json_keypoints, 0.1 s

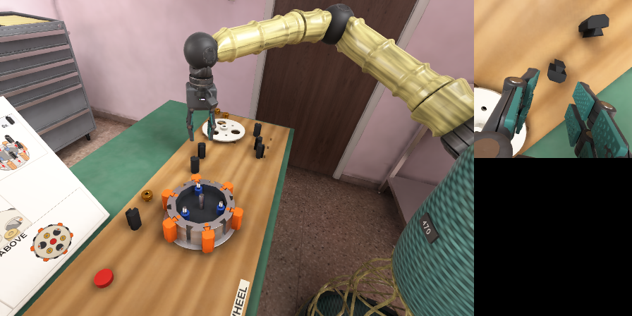R 771 -170 92, 0 0 -100, 87 50 0, 44. Camera 518 388 463, 18 -78 -60, -95 -30 10
{"arm": {"points": [771.1, -170.3, 212.5, 742.9, -185.8, 92.5, 798.6, -153.9, 92.5]}}

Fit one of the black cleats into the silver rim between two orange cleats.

{"arm": {"points": [770.8, -170.5, 209.1, 742.4, -185.9, 89.1, 798.6, -154.6, 89.0]}}
